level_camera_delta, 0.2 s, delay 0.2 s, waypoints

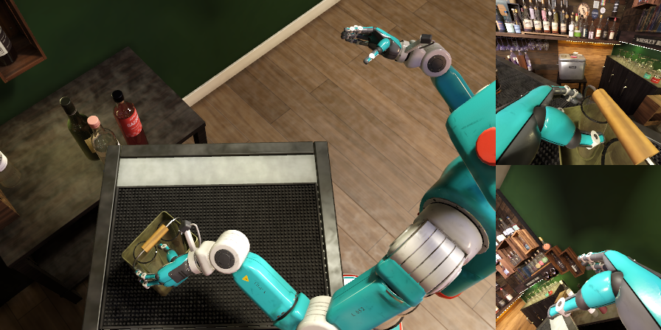R 214 697 627, -89 -10 -45, -44 -11 89, 63, tips 10 -8 81, 14 69 82, 3 70 83, -8 70 80, -19 69 68. L -179 837 235, -70 54 46, 55 0 83, 51, tips 11 0 82, 16 -60 83, 4 -61 83, -6 -27 41, -14 -26 37. Camera 965, 0 89 46, 100 0 0

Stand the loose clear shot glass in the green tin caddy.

R500500500 L501498499500500501499t500499500i500500500m500500500r500500501l501500502
